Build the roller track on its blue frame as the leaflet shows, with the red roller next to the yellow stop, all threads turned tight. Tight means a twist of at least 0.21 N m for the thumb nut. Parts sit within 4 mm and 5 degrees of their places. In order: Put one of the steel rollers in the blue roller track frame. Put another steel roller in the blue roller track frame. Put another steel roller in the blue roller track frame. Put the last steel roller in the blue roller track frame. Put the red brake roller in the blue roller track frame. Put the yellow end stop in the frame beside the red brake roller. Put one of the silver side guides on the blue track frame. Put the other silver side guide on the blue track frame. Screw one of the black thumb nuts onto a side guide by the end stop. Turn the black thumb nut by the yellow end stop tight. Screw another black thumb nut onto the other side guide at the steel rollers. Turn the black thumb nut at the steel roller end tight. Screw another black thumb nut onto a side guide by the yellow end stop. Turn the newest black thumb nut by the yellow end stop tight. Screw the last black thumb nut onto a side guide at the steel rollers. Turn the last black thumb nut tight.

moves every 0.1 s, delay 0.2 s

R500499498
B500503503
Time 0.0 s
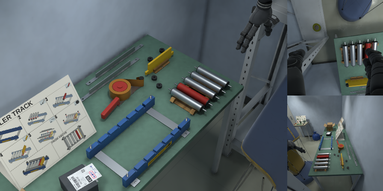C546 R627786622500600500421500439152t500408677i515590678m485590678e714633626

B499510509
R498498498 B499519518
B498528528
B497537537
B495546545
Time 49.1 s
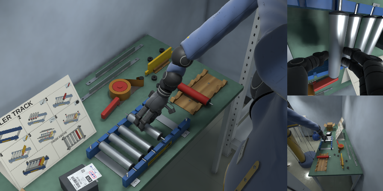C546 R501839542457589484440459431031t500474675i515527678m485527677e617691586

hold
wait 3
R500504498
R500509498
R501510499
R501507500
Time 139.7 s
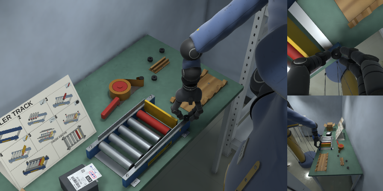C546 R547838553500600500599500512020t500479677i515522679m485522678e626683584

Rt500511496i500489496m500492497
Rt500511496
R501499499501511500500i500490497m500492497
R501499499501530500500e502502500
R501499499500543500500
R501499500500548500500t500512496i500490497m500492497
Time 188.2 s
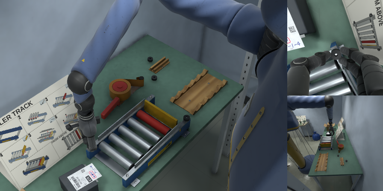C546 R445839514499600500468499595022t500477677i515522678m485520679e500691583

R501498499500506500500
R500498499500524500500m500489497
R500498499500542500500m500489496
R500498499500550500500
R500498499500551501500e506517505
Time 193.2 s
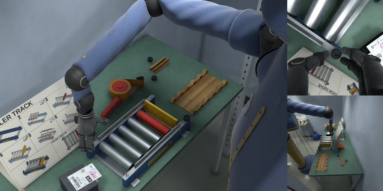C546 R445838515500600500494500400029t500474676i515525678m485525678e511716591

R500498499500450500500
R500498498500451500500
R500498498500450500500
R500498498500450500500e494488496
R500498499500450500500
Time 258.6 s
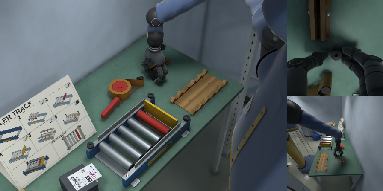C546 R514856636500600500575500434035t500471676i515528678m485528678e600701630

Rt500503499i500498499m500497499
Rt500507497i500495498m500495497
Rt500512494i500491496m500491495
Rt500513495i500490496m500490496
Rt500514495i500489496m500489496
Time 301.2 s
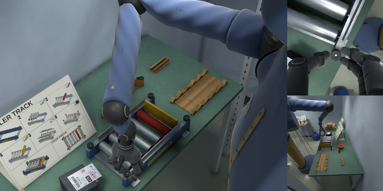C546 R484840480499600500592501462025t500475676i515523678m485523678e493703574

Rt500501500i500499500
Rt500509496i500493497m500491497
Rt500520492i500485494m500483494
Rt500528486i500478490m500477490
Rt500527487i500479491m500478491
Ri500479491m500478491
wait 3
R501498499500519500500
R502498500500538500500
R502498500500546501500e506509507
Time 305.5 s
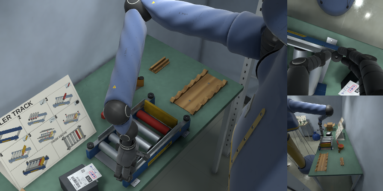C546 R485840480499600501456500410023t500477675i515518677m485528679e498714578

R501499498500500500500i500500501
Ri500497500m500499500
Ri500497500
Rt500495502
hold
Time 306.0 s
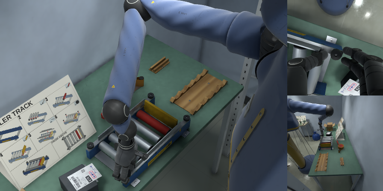C546 R484840480499600501455500410036t500470676i515528678m485528678e498713578

hold
R502498499
R502492500
R502483499t500490501i500505500m500505500
R504470497t500482500i500513500m500513500e499479503
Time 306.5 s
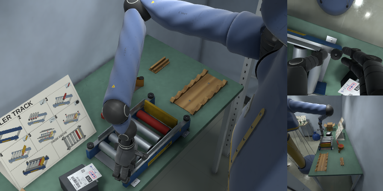C546 R484839480499600501455500410036t500469677i515527678m485528678e498713578

R506459494t500476498i500518500m500517500e497471502
R511453489t500490499e495470498
R517452484t500500499e493471495
R521455482t500506500m500503500e491473490
R520461482i500501500e490474490
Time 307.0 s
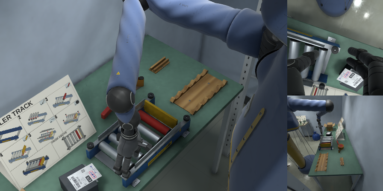C546 R488821477499600500456500410074t500447677i515544678m485543678e496702578

R516472486
R511481490t500501500e493468490
R506490495t500501500e496473493
hold
hold
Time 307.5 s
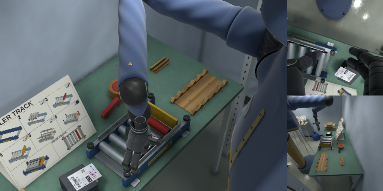C546 R496805471499600500456500410070t500452677i515545678m485545678e491687571

hold
hold
hold
hold
hold
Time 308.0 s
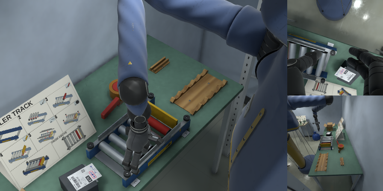C546 R496805471499600500456500410070t500453677i515545678m485545678e490684570

hold
hold
hold
hold
hold
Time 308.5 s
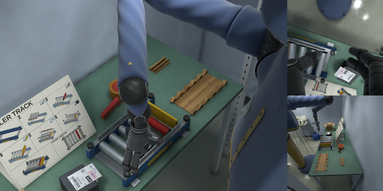C546 R496805471499600500456500410070t500453677i515545678m485545678e490684570

hold
hold
hold
hold
hold
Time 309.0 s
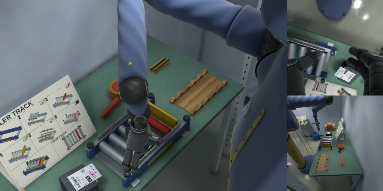C546 R496805471499600500456500410070t500453677i515545678m485545678e490684570

done
